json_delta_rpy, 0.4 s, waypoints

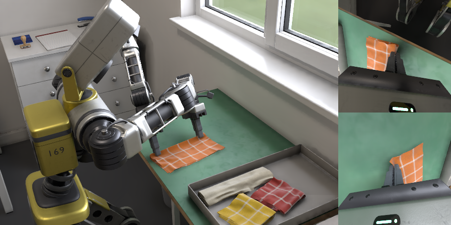R 475 52 19, 5 -42 -91, 11 -90 42, 2. L 283 27 20, 5 -42 -91, -11 90 -42, 2. Base. Camera -151 -1078 875, 35 79 -50, 90 -43 -5

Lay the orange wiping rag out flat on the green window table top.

{"right": {"position": {"x": 0.6, "y": -3.7, "z": 1.5}, "rotation": {"roll": 0.1, "pitch": -0.1, "yaw": 0.0}, "grip": 0.13}, "left": {"position": {"x": 0.6, "y": -3.4, "z": 1.5}, "rotation": {"roll": 0.0, "pitch": 0.1, "yaw": -0.1}, "grip": 0.14}}
